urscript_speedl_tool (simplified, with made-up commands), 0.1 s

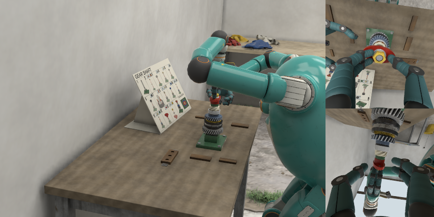R 268 581 1895, -32 10 -94, 93 23 -29, 53, tips 0 -36 146, 12 34 146, -12 35 147. L 244 536 1817, 0 100 -1, -24 -1 -97, 32, tips 0 27 145, 12 -21 145, -12 -23 146. Camera 766, 1 32 95, 100 -3 0

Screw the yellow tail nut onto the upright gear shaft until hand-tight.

right: speedl(in_tool([-0.001, 0.002, 0.010, 0.00, 0.00, 0.00]), a=5)
right: rq_move(147)
right: set_thumb([0.000, 0.000, 0.000])
right: set_index([0.000, 0.000, 0.000])
right: set_middle([0.000, 0.000, 0.000])
left: speedl(in_tool([0.000, 0.000, 0.000, 0.00, 0.00, -0.08]), a=5)
left: rq_move(178)
left: set_thumb([0.000, 0.000, 0.000])
left: set_index([0.000, 0.010, 0.000])
left: set_middle([0.000, 0.000, 0.000])
